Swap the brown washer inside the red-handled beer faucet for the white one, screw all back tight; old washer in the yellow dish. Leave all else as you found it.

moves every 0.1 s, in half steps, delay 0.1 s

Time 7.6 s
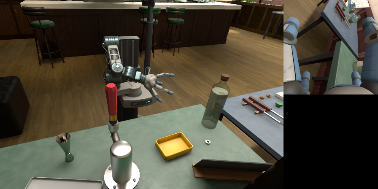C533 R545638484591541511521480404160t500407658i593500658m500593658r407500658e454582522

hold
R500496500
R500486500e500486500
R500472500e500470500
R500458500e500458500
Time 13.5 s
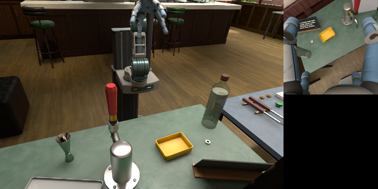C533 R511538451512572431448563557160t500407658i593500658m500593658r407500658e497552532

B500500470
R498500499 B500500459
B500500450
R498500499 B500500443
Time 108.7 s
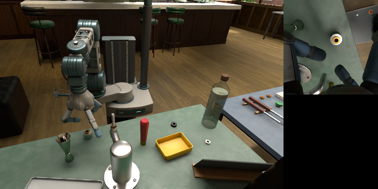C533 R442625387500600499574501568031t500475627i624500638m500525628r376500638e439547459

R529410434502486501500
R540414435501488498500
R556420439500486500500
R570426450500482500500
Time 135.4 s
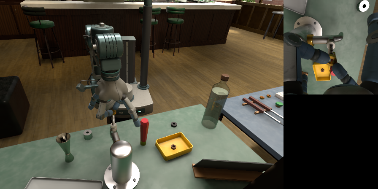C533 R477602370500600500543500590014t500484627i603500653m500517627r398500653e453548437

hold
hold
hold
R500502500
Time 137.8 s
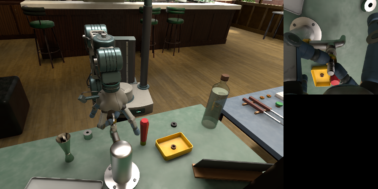C533 R477613370500600500543500590014t500484627i603500653m500517627r398500653e452548437

R500510500
R500512500
R500512500
hold
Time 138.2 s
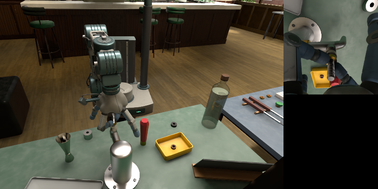C533 R477615370500600500543500590014t500484626i603500653m500517628r398500653e452548437

hold
hold
R500500500500498500500t500501500m500498499
Rt500499500m500500499
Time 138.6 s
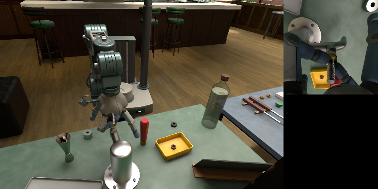C533 R477616370500600500543500590014t500484626i603500653m500517628r398500653e452548437

Rt500498500m500502500
Rt500495500m500505500
Rt500492500i507500496m500508500r493500496
R500496500i514500491r488500493
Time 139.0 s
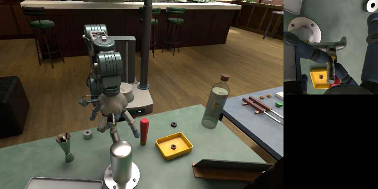C533 R477616370500600500542500591020t500481627i603500653m500520628r398500653e452548437

R500476500t500496501i514500490r487500491
R500454500i512500491r488500492
R502444501i510500492r490500492
R500444500i507500494
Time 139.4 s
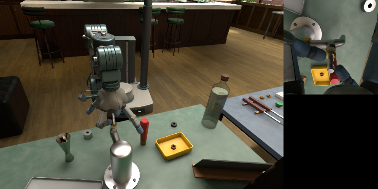C533 R477610370500600500542500591030t500476627i618500643m500525628r383500644e452548437

R500444500r495500495
R500446500i502500498r496500497
R500466500
hold
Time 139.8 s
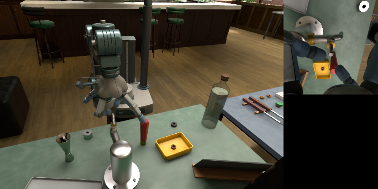C533 R477598370500600499542500591031t500475628i623500639m500525628r376500638e453548437

R500500500
hold
hold
Rt500498504i499500501m500502504r502500502
Rt500485519i492500507m500515519r509500507
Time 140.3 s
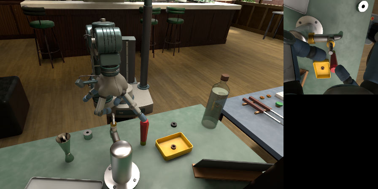C533 R477598370500600500542500591031t500475628i624500638m500525628r376500638e454548436

Rt500464529i481500514m500541531r519500514
Rt500443525i474500516m500556526r526500516
Rt500450512i477500513m500550513r523500513
Rm500531502
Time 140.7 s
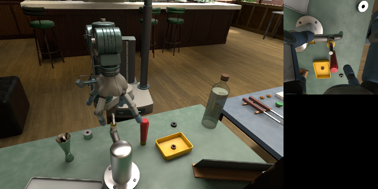C533 R477598370500600500542500591119t500430659i604500652m500567659r396500652e454548436

Rt500485498m500518498
hold
hold
R495490522500498500500t500512500i487500501m500489500r513500501
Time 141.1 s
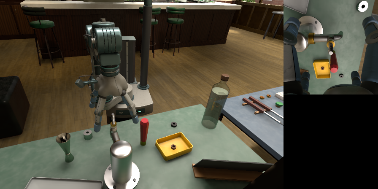C533 R477598370500600500542500591160t500406658i594500657m500593658r406500657e454548436

R489484545m500488500
R478494569i488500500m500489500r512500500
R467514579t500510499i490500499m500490499r510500499
R453534580502506501500t500511499i490500499m500490499r510500499e449504580
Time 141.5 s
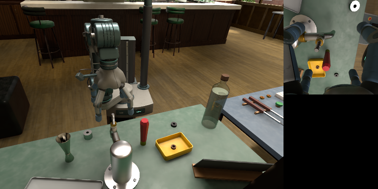C533 R474597380500600499541501591143t500419658i581500658m500581658r419500658e450547444

R440548570502512501500t500511500i489500500m500489500r511500500
R430558550502518501500t500512500i488500500m500489500r511500500
R427566531500522500500t500512500i488500500m500488500r512500500
R426572513500524500500t500512500i488500500m500489500r511500500
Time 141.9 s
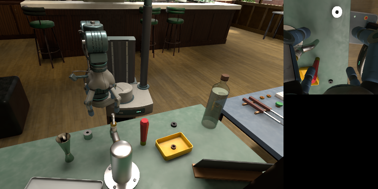C533 R461608393500600500550500587115t500434658i568500658m500568658r431500658e441549460

R427576502500524500500t500512500i488500500m500488500r511500500
R434580495502506501500t500512500i488500500m500488500r512500500
R445580491500488500500t500512500i488500500m500488500r512500500
R458576492499478502500t500512500i488500500m500488500r512500500
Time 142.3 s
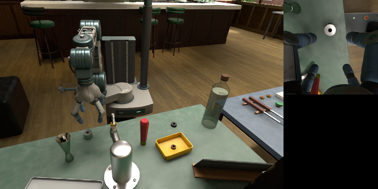C533 R447624393500600501558499582087t500449658i555500658m500554658r445500658e439549464

R472570494499474502500t500512500i488500500m500488500r512500500
R485562495499474502500t500511500i488500500m500488500r512500500
R493550497497476501500t500505500i489500500m500489500r512500500
R498530499t500504500i495500500m500494500r506500500
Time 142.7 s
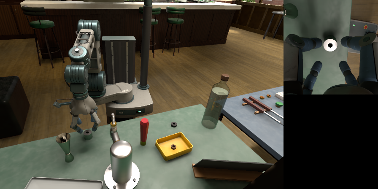C533 R441638392500600501543499590059t500463658i541500658m500541658r459500658e439548460

Rt500501500m500498500r501500500
R500500500500500500500t500505498i495500498m500495498r505500498
Rt500501500i498500500m500498500r502500500
Ri498500500
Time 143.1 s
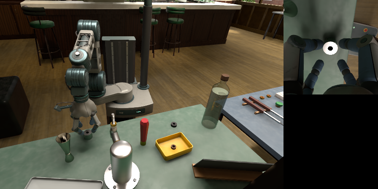C533 R441641392500600500539500592050t500467657i536500657m500535657r464500657e439548459

R501508498t500498501
R501522498
R501532498
R500534500
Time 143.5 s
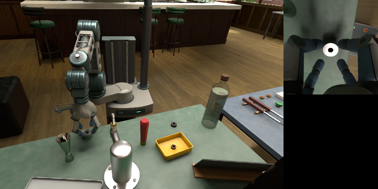C533 R441644392500600500539500592050t500465658i535500657m500535658r465500658e439548457

R500530500t500505500i495500500m500494500r506500500
R500524500
R500516500t500505500r506500500
R500508500t500505500i495500500m500494500r506500500
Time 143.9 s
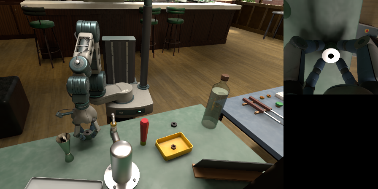C533 R441650392500600500539500592042t500469658i531500657m500530658r469500658e439548454

Rt500505500i495500500m500494500r506500500
Rt500505500m500494500r506500500
Rt500501500i495500500m500500499r501500500
Rt500504498i496500498m500494497r506500497
Rt500508496i490500495m500487494r512500494
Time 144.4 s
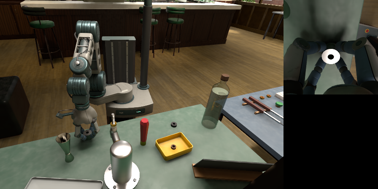C533 R441650392500600500539500592035t500473658i527500658m500527658r473500659e439548454

Rt500510495i486500493m500483492r517500492
Rt500508497i489500495m500486495r513500495
R500498500
R500488500500498500500m500487495
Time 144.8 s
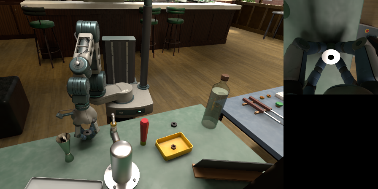C533 R441650392500600500539500592032t500474657i526500657m500526657r475500657e439548453

R502474501500494500500
R502454501500494500500
R503434497500494500500
R510416493500494500500t500508497i488500495m500485494r514500494
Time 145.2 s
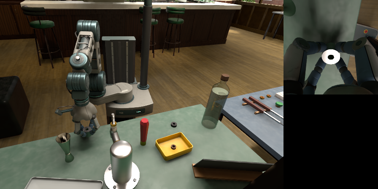C533 R441643392500600500536500593033t500474657i526500657m500526658r474500658e439548457

R517404490500494500500t500510496i486500494m500483493r516500493
R524400485500492500500i484500494m500482492r518500492
R531400479502492501500t500511495i484500493
R539404476503490499500
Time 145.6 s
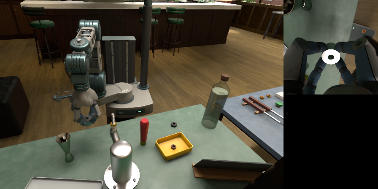C533 R445623390500600499531501595032t500474657i526500657m500526658r475500658e440548461

R545408472503488499500r517500492
R551412468500486500500
R556416464500484500500e513498447
R562422460500482500500
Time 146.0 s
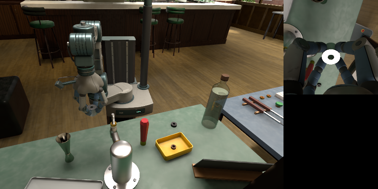C533 R455604384500600500523500597032t500475657i526500657m500526658r475500657e442548456

R567428458500484500500
R572438456500488500500
R572452456502490501500
R562476460502492501500
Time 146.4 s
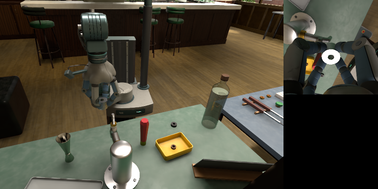C533 R468589375500600500513500599032t500475657i526500657m500526658r475500657e448548443

R551500468500494500500
R532524483500494500500
R511538494498494499500
R501538498498494499500
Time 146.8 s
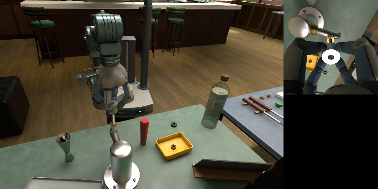C533 R477592370499600500507500600032t500475657i526500657m500526658r475500657e454549434

R498530499500494500500
R500516500501496498500
hold
hold
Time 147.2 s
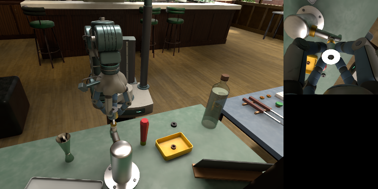C533 R477596369500600500504500600032t500475657i526500657m500526658r475500657e453548435

hold
hold
hold
R497500501499500502500
R498504499
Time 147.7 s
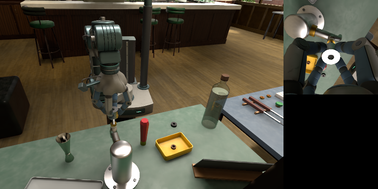C533 R477596369500600500504500600032t500475657i526500657m500526658r475500657e453548435

R500508500t500510496i484501493r517501492
R500510500
R500510500
R500510500
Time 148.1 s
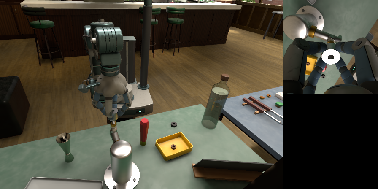C533 R477598369500600500504500600032t500475657i526500657m500526658r475500657e452548435

R500510500
R500510500
R499512502
R499512502
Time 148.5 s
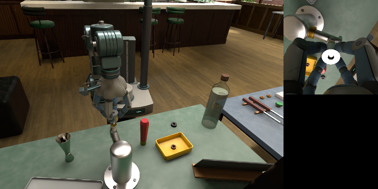C533 R477600369500600500504500600032t500475657i526500657m500526658r475500657e452548436

R500510500
R500510500
R500512500
R500510500
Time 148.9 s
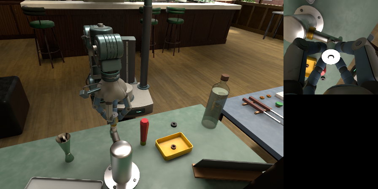C533 R477603369500600500504500600032t500475657i526500657m500526658r475500657e451548436

R500510500e490504493
R500510500e484506491
R498512499e483510490
R500514500e485510493
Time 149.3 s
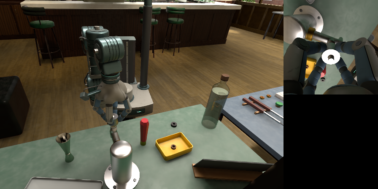C533 R477605369499600500504500600032t500475657i526500657m500526658r475500657e450549435

R502514501e491510496
R499514502i484501493r518501492e493510497
R500514500i484501493r518501492
R500512500i484501493r518501492
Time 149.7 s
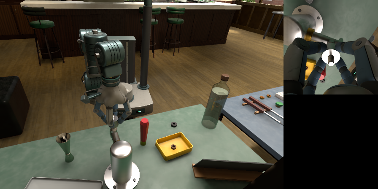C533 R477607369499600500504500600032t500475657i526500657m500526658r475500657e447552433

R499512502i484501493r518501492
R499512502i484501493r518501492
R500512500i484501493r518501492
R500512500t500509497i484501493r518501492
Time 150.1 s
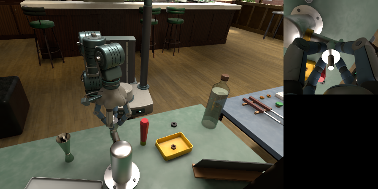C533 R477610370499600500504500600032t500475657i526500657m500526658r475500658e446554432

R500512500i484501493r518501492
R500508500i484501493r517501492
R500498500t500510496i484501493r517501492
Ri484501493r517501492
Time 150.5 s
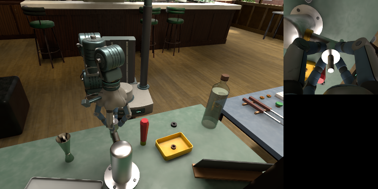C533 R477611370500600499504501600032t500474657i526500657m500525657r475500657e446556432

Ri484501493r517501492
Ri484501493r517501492
Ri484501493r517501492
Ri484501493r517501492
R500500500500520500500t500512495i481501491m500479490r521501490
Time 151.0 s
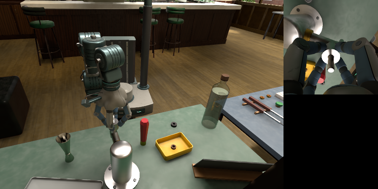C533 R477611370500600500504500600032t500474657i526500657m500525657r475500657e446555432

R500500500500562500500i480501490m500478489r522501489
R500500500500598500500t500513494i480501490r522501489
R500500500500612500500i480501490r522501489
R498500499500612500500i480501490r522501489
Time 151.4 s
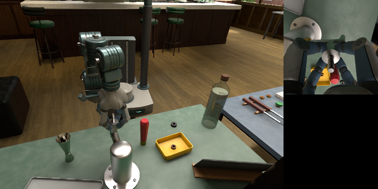C533 R477611370500600500551500586032t500475657i526500657m500525657r475500657e447555433

R500500500500612500500
R500500500500612500500
R500500500502612501500
R500500500500612500500t500512495i480501490r522501489
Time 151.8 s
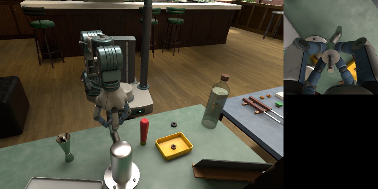C533 R477611370500600500598500521032t500475657i526500657m500525657r475500657e448554435

R500500500500612500500i480501490r522501489
R500500500500612500500i480501490r522501489e500514500
R500500500500612500500i480501490r522501489
R499500502500612500500i480501490r522501489
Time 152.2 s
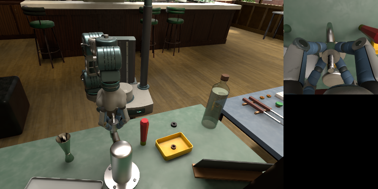C533 R477611370500600500582500443032t500475657i526500657m500525657r475500657e449556435

R500500500502612501500i480501490r522501489
R500500500500612500500i480501490r522501489
R500500500500612500500i480501490r522501489
R500500500500612500500i480501490r522501489
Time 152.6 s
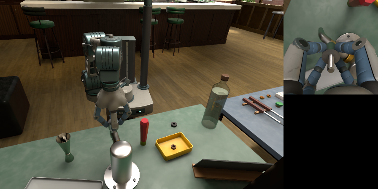C533 R477611370500600500515500401032t500475657i526500657m500525657r475500657e451555434

R500500500500612500500i480501490r522501489
R502500501500612500500i480501490r522501489
R502500501500612500500i480501490r522501489
R500500500500612500500
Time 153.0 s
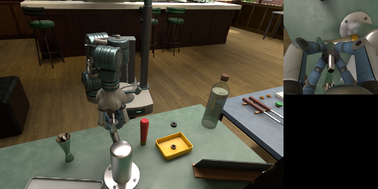C533 R477611370501600500438500422032t500475657i526500657m500525657r475500657e454556432

R500500500500612500500
R502500501502612501500e512498483
R502502501502612501500e507498494
R502502501500612500500e505500498
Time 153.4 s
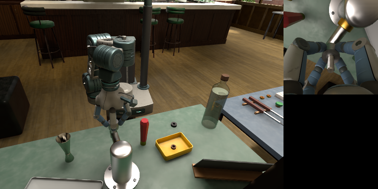C533 R477611370500600500400500492032t500475657i526500657m500525657r475500657e457556429

R500500500499612502500e501502498
R501502498500612500500t500507497i489501495m500488495r512501495e502498496
R501502498500614500500t500501500i499500500m500499500r501500500e500500500
R500502500500592500500t500498500i502500500m500502500r498500500
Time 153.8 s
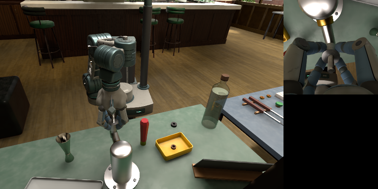C533 R477611370500600500426500567032t500474657i526500657m500526657r475500657e458555429

R500502500500550500500t500496500i504500500m500504500r496500500e498500499
Rt500493500i507500500m500507500r492500500
Ri508500500m500507500
Ri504500500m500505500r495500500
